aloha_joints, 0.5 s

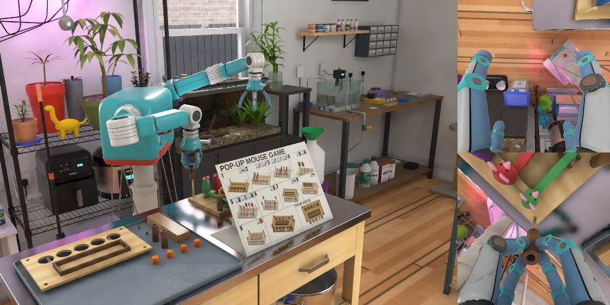R joints 46 91 -36 133 -78 89 9, 312 -347 1069, -1 6 -100, -69 -73 -3, 15, tips 0 -16 122, 12 0 123, 0 13 122, -17 0 122. L joints 107 29 -70 53 -78 106 -41, 542 94 1226, 0 0 -100, 0 -100 0, 126, tips 0 73 123, 73 0 123, 0 -73 123, -73 0 123. Torso joints 512. Base. Camera 626 -1956 1625, -10 95 -29, 100 10 -2
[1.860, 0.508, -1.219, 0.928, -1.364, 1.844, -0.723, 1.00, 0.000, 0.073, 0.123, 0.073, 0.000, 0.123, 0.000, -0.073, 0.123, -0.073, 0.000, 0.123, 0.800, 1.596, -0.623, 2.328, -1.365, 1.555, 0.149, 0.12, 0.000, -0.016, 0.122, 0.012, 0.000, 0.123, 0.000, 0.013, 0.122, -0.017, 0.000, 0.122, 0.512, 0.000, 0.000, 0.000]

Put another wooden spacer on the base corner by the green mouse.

[1.860, 0.509, -1.219, 0.928, -1.364, 1.844, -0.723, 1.00, 0.000, 0.073, 0.123, 0.073, 0.000, 0.123, 0.000, -0.073, 0.123, -0.073, 0.000, 0.123, 0.783, 1.592, -0.632, 2.332, -1.390, 1.539, 0.150, 0.00, 0.000, -0.004, 0.116, -0.005, -0.001, 0.113, -0.002, -0.004, 0.112, 0.002, -0.001, 0.111, 0.512, 0.000, 0.000, 0.000]
